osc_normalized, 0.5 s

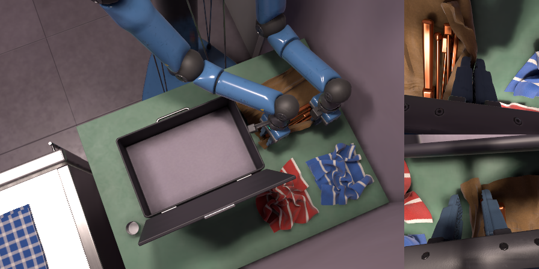R 495 107 64, 14 -15 -98, -98 -15 -12, 30. L 500 293 66, 11 -4 -99, 98 15 11, 7. Base. Camera 674 -210 1339, -21 8 -97, 37 93 0

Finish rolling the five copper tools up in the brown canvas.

[0.024, -0.053, -0.194, -0.024, -0.039, 0.003, 0.45, 0.000, 0.000, 0.000, 0.000, 0.000, 0.000, 0.85, 0.000, 0.000, 0.000]
